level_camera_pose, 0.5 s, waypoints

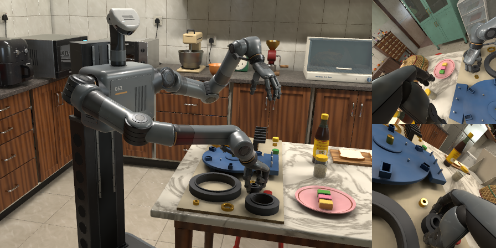R 269 652 1335, -1 100 0, 80 0 60, 34, tips 17 20 123, 26 71 124, 6 71 125, -13 41 58. L 327 358 1608, 0 100 0, -56 0 83, 96, tips 17 13 122, 29 -106 123, 6 -107 125, -18 -107 121. Base. Camera 681, 1 29 96, 100 -2 0
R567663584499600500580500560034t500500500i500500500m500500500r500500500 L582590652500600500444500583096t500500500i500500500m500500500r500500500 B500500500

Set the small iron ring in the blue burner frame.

R565650594499600500580500560020t504537487i498481495m500481493r500501498 L582590652500600500443500582096
